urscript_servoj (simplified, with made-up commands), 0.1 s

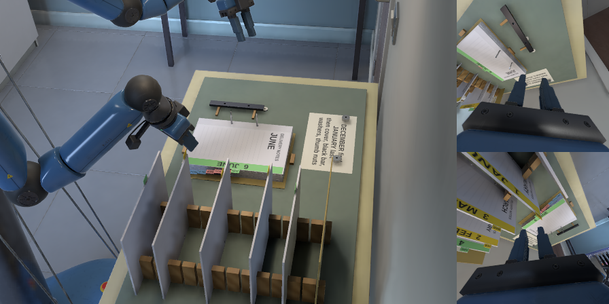R joints -20 5 122 13 -103 -22, 465 -23 277, 28 34 -90, -74 67 3, 22. L joints 38 37 66 28 -100 -82, 595 482 244, 30 -36 -88, 76 65 0, 30. Torso joints 833. Base. Camera 651 -1073 1214, -6 73 -68, 100 3 -6
right: servoj([-0.3461, 0.0800, 2.1291, 0.2334, -1.8037, -0.3779])
right: rq_move(196)
left: servoj([0.6570, 0.6456, 1.1441, 0.4928, -1.7429, -1.4249])
left: rq_move(173)
set_torso([0.833])
set_base([0.000, 0.000, 0.0000])

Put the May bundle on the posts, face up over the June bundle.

right: servoj([-0.2600, -0.0162, 2.2396, 0.3117, -1.8475, -0.5925])
set_base([0.000, 0.000, -0.0002])
